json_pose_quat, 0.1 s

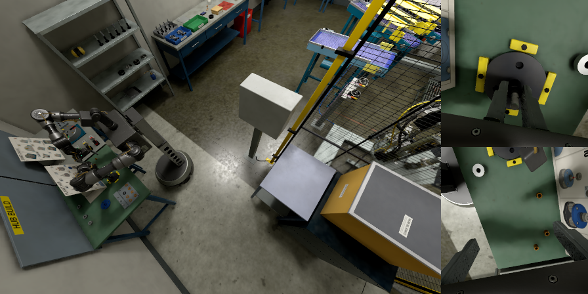R 429 -179 1059, 0 0 -100, 100 6 0, 110. L 444 -3 900, 0 0 -100, -100 -7 0, 20. Base. Camera -126 1110 2245, -25 -35 -90, -69 72 -9
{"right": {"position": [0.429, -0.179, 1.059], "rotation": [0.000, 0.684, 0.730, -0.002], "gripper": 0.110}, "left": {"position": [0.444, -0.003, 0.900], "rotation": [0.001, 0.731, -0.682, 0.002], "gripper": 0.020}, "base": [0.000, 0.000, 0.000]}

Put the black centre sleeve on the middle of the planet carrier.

{"left": {"position": [0.444, -0.003, 0.894], "rotation": [0.001, 0.731, -0.683, 0.003], "gripper": 0.012}}
